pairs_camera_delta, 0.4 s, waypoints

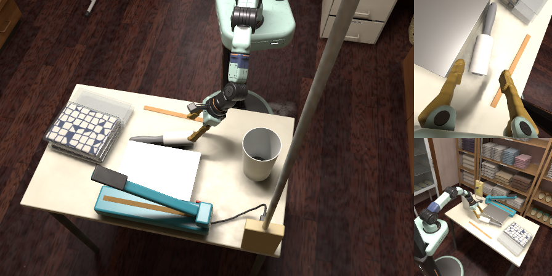R -46 -37 1249, -58 43 69, -5 -86 50, 71. Camera 1891, -2 -50 -87

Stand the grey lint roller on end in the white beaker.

position x=-24 y=+34 z=+54 rotation rx=+0.1 ry=+0.2 rz=+0.5
